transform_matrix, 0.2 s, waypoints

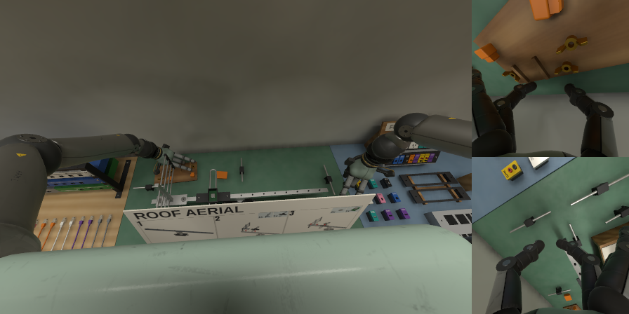R 389 -475 184, 0 0 -100, -92 39 0, 18, tips 0 -19 145, 23 102 129, 0 17 147, -23 101 131. L 612 268 35, 23 -36 -90, 48 85 -22, 45, tips 0 33 145, 23 -102 129, 0 -30 146, -23 -103 129. Base. Camera 124 -6 844, 52 -3 -85, -7 -100 0
right matrix: -0.386 -0.922 -0.002 0.389 -0.922 0.386 -0.001 -0.475 0.002 0.002 -1.000 0.184; gripper: 0.018; thumb: 0.000 -0.019 0.145; index: 0.023 0.102 0.129; middle: 0.000 0.017 0.147; ring: -0.023 0.101 0.131
left matrix: -0.845 0.481 0.234 0.612 0.384 0.850 -0.361 0.268 -0.372 -0.215 -0.903 0.035; gripper: 0.045; thumb: 0.000 0.033 0.145; index: 0.023 -0.102 0.129; middle: 0.000 -0.030 0.146; ring: -0.023 -0.103 0.129
base: 0.000 0.000 0.000

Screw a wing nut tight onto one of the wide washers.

right matrix: -0.386 -0.922 -0.002 0.389 -0.922 0.386 -0.001 -0.475 0.002 0.001 -1.000 0.184; gripper: 0.019; thumb: 0.000 -0.018 0.145; index: 0.023 0.102 0.130; ring: -0.023 0.103 0.128
left matrix: -0.679 0.726 0.107 0.601 0.648 0.662 -0.375 0.295 -0.343 -0.185 -0.921 0.051; gripper: 0.046; index: 0.023 -0.103 0.128; middle: 0.000 -0.031 0.146
